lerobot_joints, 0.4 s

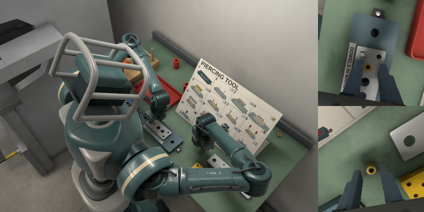R joints 90 39 -109 118 -99 73 -86, 372 -132 37, 0 1 -100, -24 -97 0, 29. L joints 86 24 -101 127 -96 97 19, 286 97 73, -2 26 -97, 100 9 0, 24. Torso joints 418. Base. Camera -116 -526 1160, 34 49 -80, 80 -59 -2
{"right_j1.pos": 89.8, "right_j2.pos": 39.2, "right_j3.pos": -109.3, "right_j4.pos": 117.6, "right_j5.pos": -99.4, "right_j6.pos": 72.7, "right_j7.pos": -86.1, "right_grip.pos": 26, "left_j1.pos": 85.6, "left_j2.pos": 24.0, "left_j3.pos": -100.7, "left_j4.pos": 126.5, "left_j5.pos": -96.3, "left_j6.pos": 96.6, "left_j7.pos": 18.5, "left_grip.pos": 22, "t1.pos": 418.5, "forward.pos": 0.0, "left.pos": 0.0, "turn_left.pos": 0.0}

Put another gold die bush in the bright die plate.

{"right_j1.pos": 88.1, "right_j2.pos": 39.0, "right_j3.pos": -110.2, "right_j4.pos": 116.9, "right_j5.pos": -101.5, "right_j6.pos": 71.3, "right_j7.pos": -86.1, "right_grip.pos": 26, "left_j1.pos": 90.6, "left_j2.pos": 43.1, "left_j3.pos": -97.1, "left_j4.pos": 134.0, "left_j5.pos": -95.2, "left_j6.pos": 94.3, "left_j7.pos": -4.5, "left_grip.pos": 22, "t1.pos": 418.5, "forward.pos": 0.0, "left.pos": 0.0, "turn_left.pos": 0.0}
